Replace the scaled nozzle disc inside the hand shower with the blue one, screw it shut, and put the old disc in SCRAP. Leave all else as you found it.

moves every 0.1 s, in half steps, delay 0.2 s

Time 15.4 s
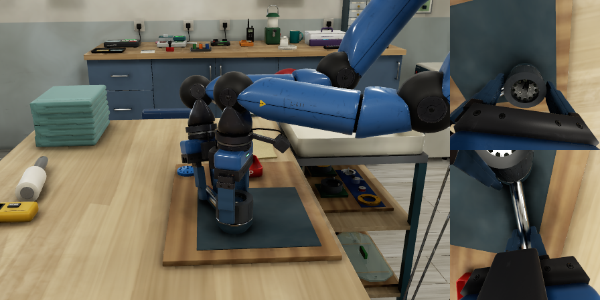C520 R491613484512595472408500462024e563550511 L503606454500600501460500409084e580546429

L500498500500604500500
L500498500500604500500
L502500500500604500500
L502500500500604500500
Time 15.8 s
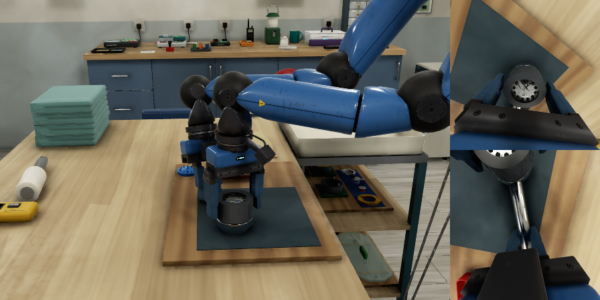C520 R491613484512595472408500462024e563550511 L503605454500600501403501475084e579545429

L500500500500604502500
L500498502500602502500
L502500500500588500500
L502500500500570500500
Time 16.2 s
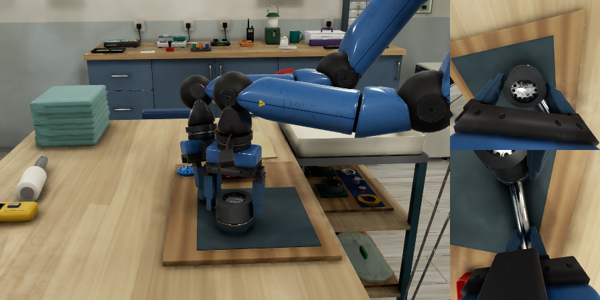C520 R491613484512595472408500462024e563550511 L503605454500600500414500551084e579545429

L500498500500540500500
hold
L500500500500502500500
L502500500500500500475
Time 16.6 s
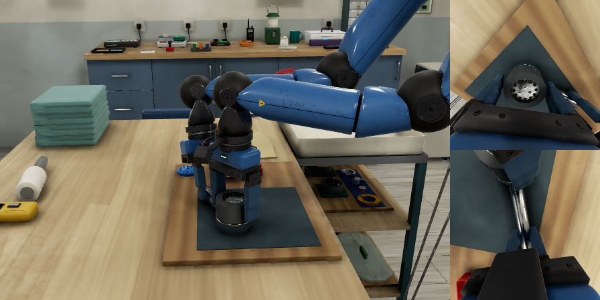C520 R491613484512595472408500462024e563550511 L503605454500600500436500577084e579545430

hold
hold
hold
hold
